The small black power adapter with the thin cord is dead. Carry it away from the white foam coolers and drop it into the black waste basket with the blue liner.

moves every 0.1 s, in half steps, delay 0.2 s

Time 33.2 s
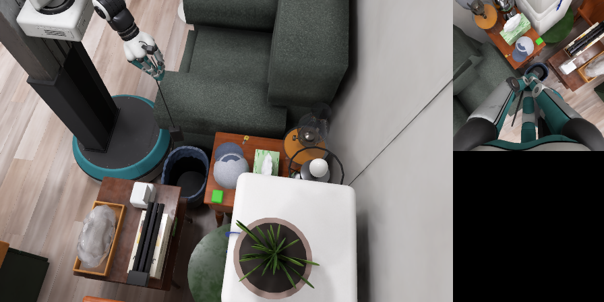C565 R442725426541587471412546513000t500493648i508496651m506506651r497504650l491495647e360596485

hold
R498498500
R498502500e498506502
R498510500e498514502
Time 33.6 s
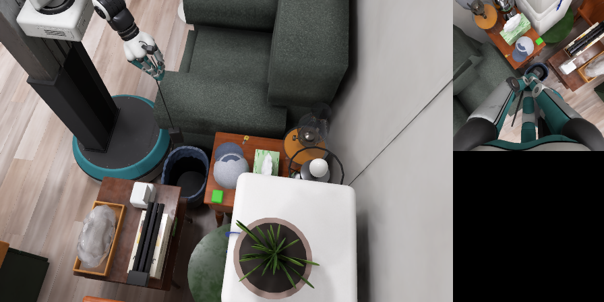C565 R442725426541587471412546513000t500493648i508496651m506506651r497504650l491495647e360596485

R498518500e498520502
R498524500e498526502
R498530500e498532502
R498534500e498538502
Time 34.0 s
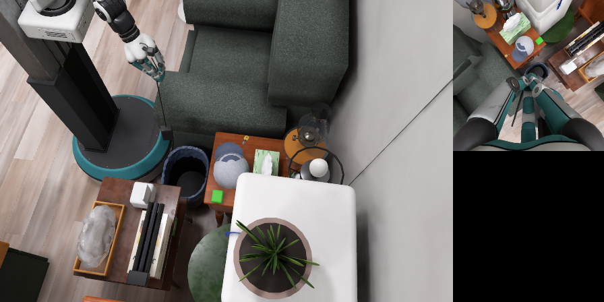C565 R442727426541587471412546513000t500493648i508496651m506506651r497504650l491495647e360598485

R498540500e500540500
R498546500e505542497
R498550500e507542495
R498546500e503542496
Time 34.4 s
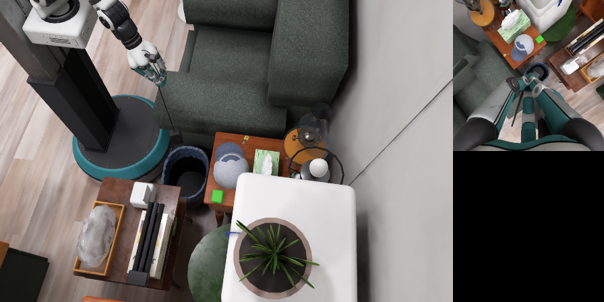C565 R442735426541587471412546513000t500493648i508496651m506506651r497504650l491495647e360606485

R498538500e498542502
R496538499e498542502
R496540499e500542500
R498538500e498540502
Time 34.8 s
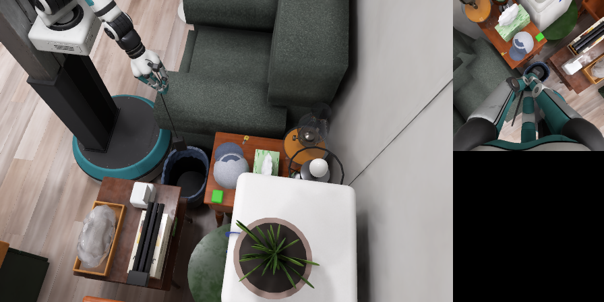C565 R442746426541587471412546513000t500493648i508496651m506506651r497504650l491495647e361615484

R498536498e498540502
R498536498e498540502
R498540500e500540500
R498538500e498540502
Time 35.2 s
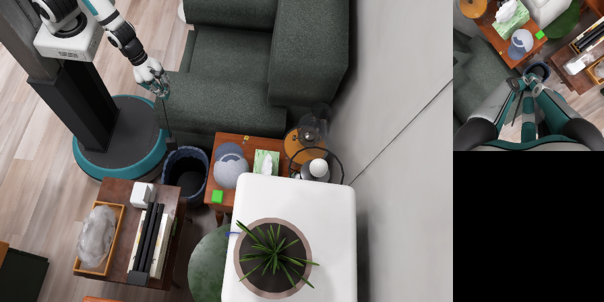C565 R442755426541587471412546513000t500493648i508496651m506506651r497504650l491495647e361624484

R498540500e500542500
R498538500e498542502
R498538500e498542502
R498540500e500542500
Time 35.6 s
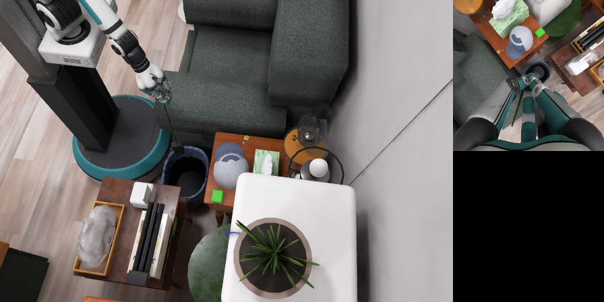C565 R442764426541587471412546513000t500493648i508496651m506506651r497504650l491495647e361633484

R498540500e500542500
R498538500e498542502
R498540500e498542500
R498540500e500542500
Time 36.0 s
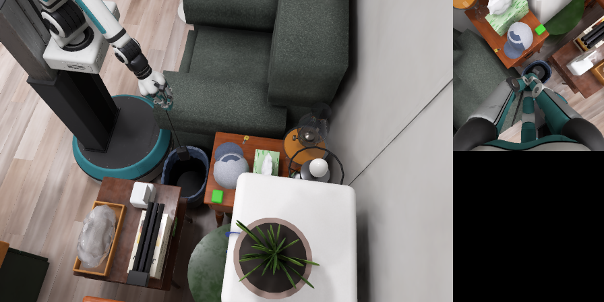C565 R442773426541587471412546513000t500493648i508496651m506506651r497504650l491495647e361642484

R498538500e498540502
R498536500e498540502
R498536500e498540502
R498540500e500540500
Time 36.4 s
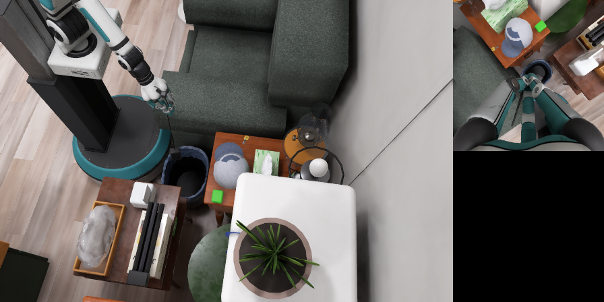C565 R442782426541587471412546513000t500493648i508496651m506506651r497504650l491495647e361652484

R498540498e500540500
R498540498e500542500
R498540500e498542500
R498540500e498542500
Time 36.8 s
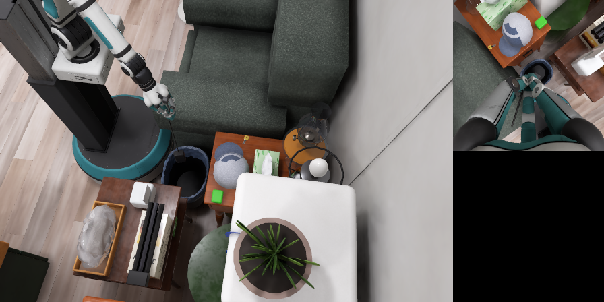C565 R442791426541587471412546513000t500493648i508496651m506506651r497504650l491495647e361660484

R498540500e498542502
R498538500e498542502
R498540500e498540500
R498538500e498540502
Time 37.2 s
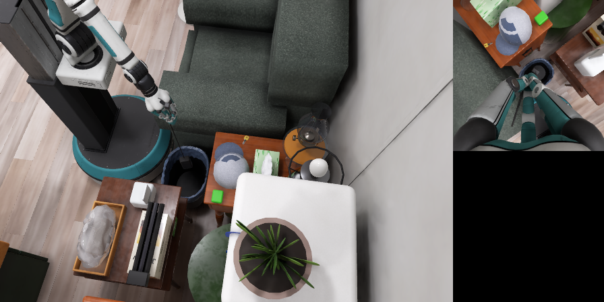C565 R442800426541587471412546513000t500493648i508496651m506506651r497504650l491495647e361670484

R498538500e498542502
R498538500e498542502
R498540500e498542502
R498540500e498542500
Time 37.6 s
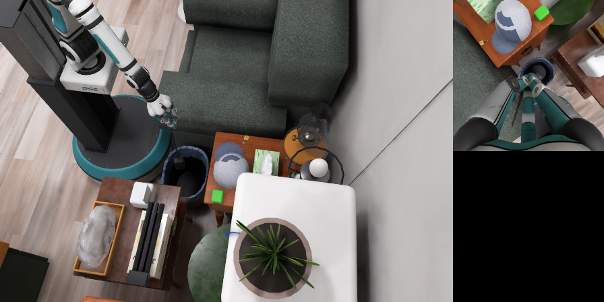C565 R442809426541587471412546513000t500493648i508496651m506506651r497504650l491495647e361679484

R498540500e498542500
R498536500e495540503
R498530500e491540506
R498522500e491534506
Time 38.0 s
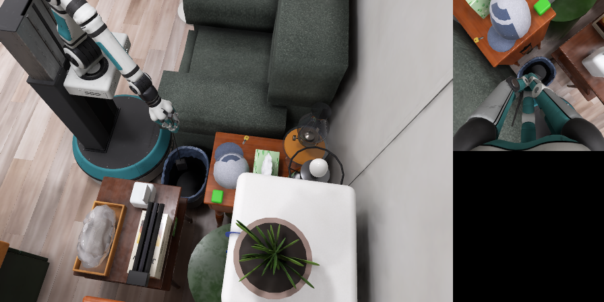C565 R442818426541587471412546513000t500493648i508496651m506506651r497504650l491495647e361688484

R498516500e496522501
R498510498e500512498
hold
hold
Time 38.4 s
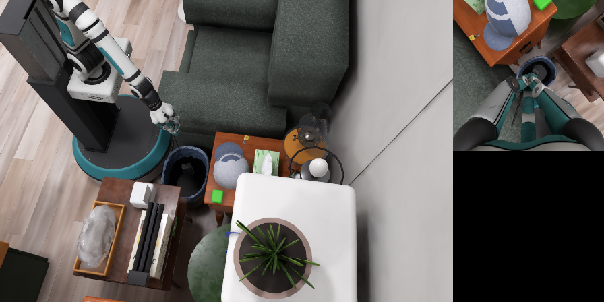C565 R442824426541587471412546513000t500493648i508496651m506506651r497504650l491495647e360695485

hold
hold
hold
hold
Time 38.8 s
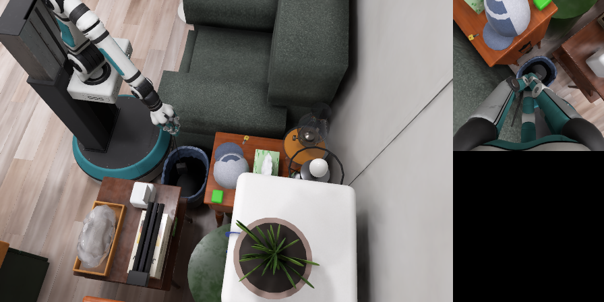C565 R442824426541587471412546513000t500493648i508496651m506506651r497504650l491495647e360696485

hold
hold
hold
hold
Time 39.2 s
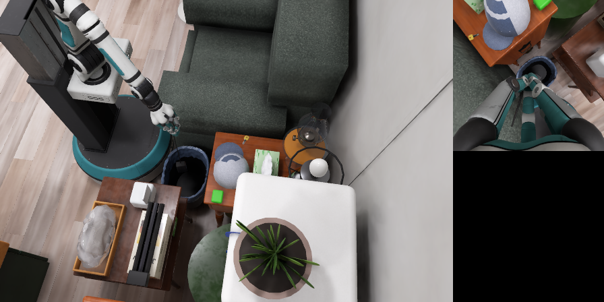C565 R442824426541587471412546513000t500493648i508496651m506506651r497504650l491495647e360696485

hold
hold
hold
hold
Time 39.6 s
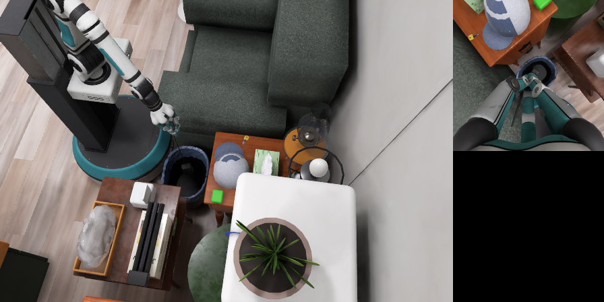C565 R442824426541587471412546513000t500493648i508496651m506506651r497504650l491495647e360696485

hold
hold
hold
hold
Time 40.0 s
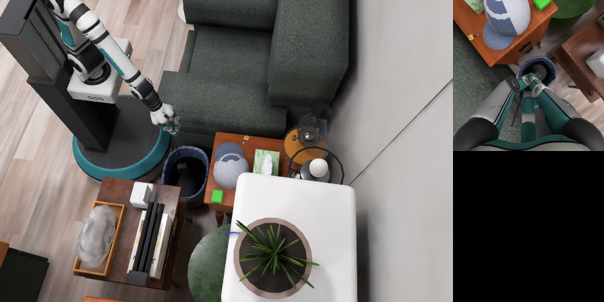C565 R442824426541587471412546513000t500493648i508496651m506506651r497504650l491495647e360696485

hold
hold
hold
hold
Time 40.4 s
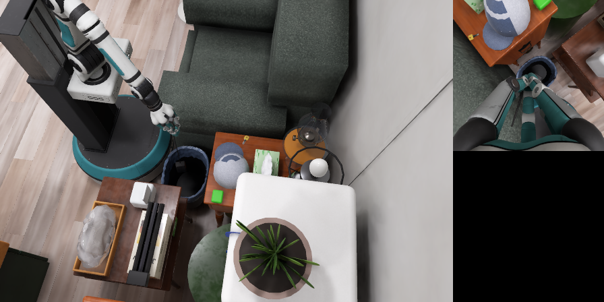C565 R441824426541587471412546513000t500493648i508496651m506506651r497504650l491495647e360696485

hold
hold
hold
hold
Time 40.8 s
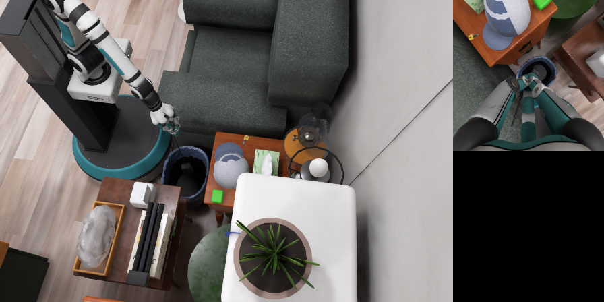C565 R442824426541587471412546513000t500493648i508496651m506506651r497504650l491495647e360696485

hold
hold
hold
hold
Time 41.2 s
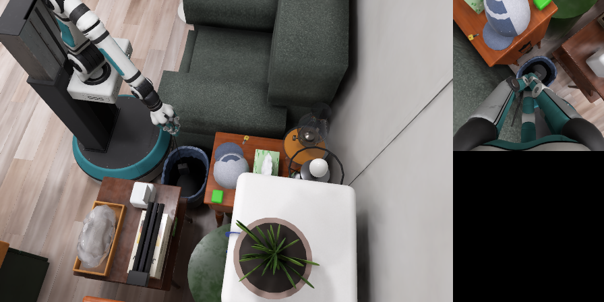C565 R442824426541587471412546513000t500493648i508496651m506506651r497504650l491495647e360696485

hold
hold
hold
hold
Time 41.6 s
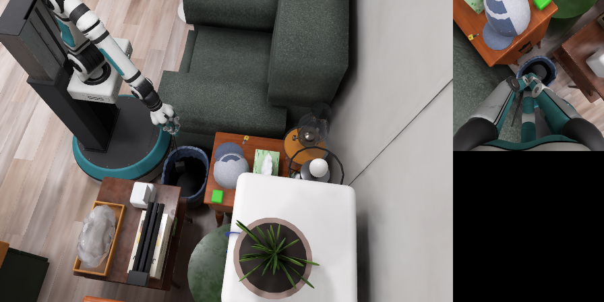C565 R441824426541587471412546513000t500493648i508496651m506506651r497504650l491495647e360696485

hold
hold
hold
hold
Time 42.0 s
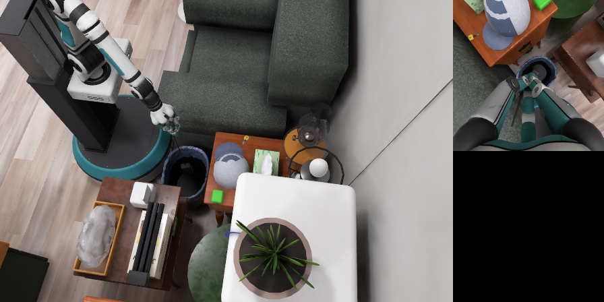C565 R442824426541587471412546513000t500493648i508496651m506506651r497504650l491495647e360696485

hold
hold
hold
hold
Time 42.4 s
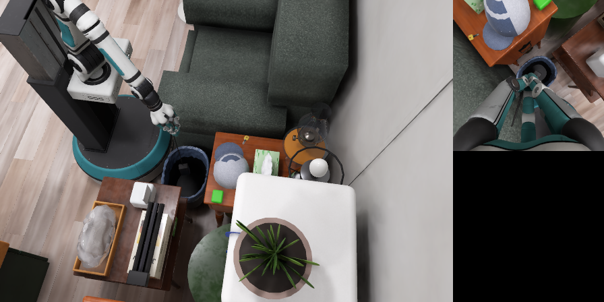C565 R442824426541587471412546513000t500493648i508496651m506506651r497504650l491495647e360696485

hold
hold
hold
hold
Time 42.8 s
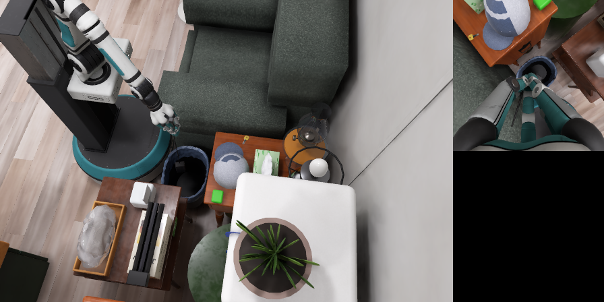C565 R441824426541587471412546513000t500493648i508496651m506506651r497504650l491495647e360696485

hold
hold
hold
hold
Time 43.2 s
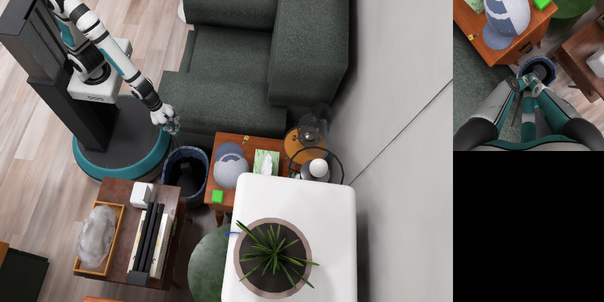C565 R442824426541587471412546513000t500493648i508496651m506506651r497504650l491495647e360696485

hold
hold
hold
hold
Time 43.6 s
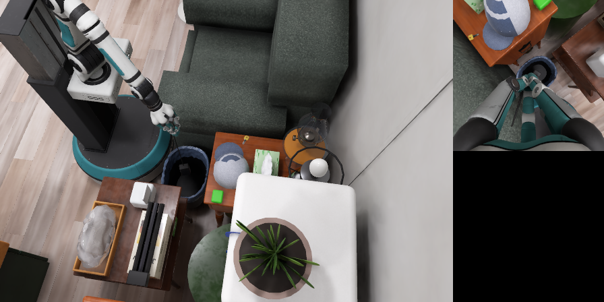C565 R442824426541587471412546513000t500493648i508496651m506506651r497504650l491495647e360696485

R498518500500498500500
R498534500
R498532500
R498520500
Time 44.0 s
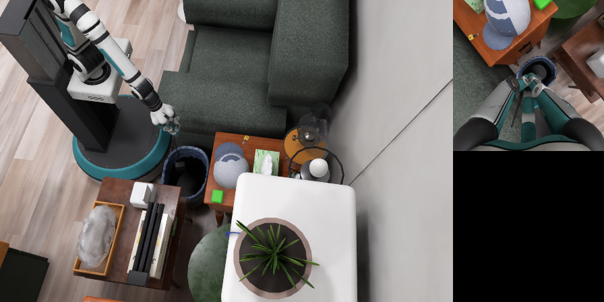C565 R441826426541587471412546513000t500493648i508496651m506506651r497504650l491495647e361696484

R498514500
R498514500
R498514500498498502500
R498514498
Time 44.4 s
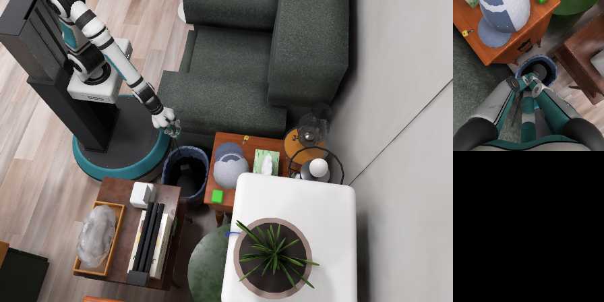C565 R442832426541587471412546513000t500493648i508496651m506506651r497504650l491495647e366697481

R498514498
R498514500
R498514500
R498514500
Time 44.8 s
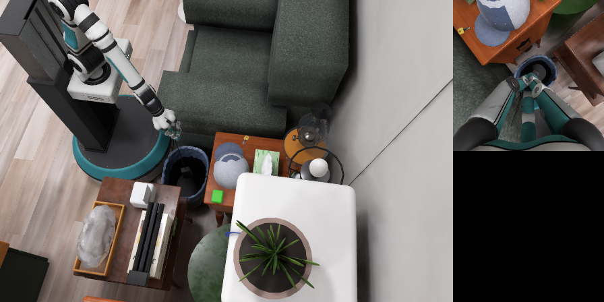C565 R442835425540587471411545511000t500493648i508496651m506506651r497504650l491495647e369698479

R498528498
R499566496502498502500
R502596492
R502608492501498504500
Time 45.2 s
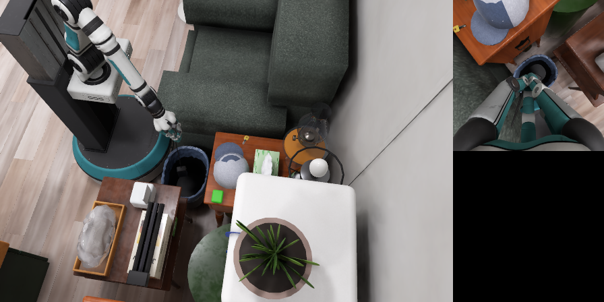C565 R442840425540587470411545511000t500493648i508496651m506506651r497504650l491495647e373700476

R500608492501498504500
R500606492503498505500
R500606490503500505500
R500606490503500505500
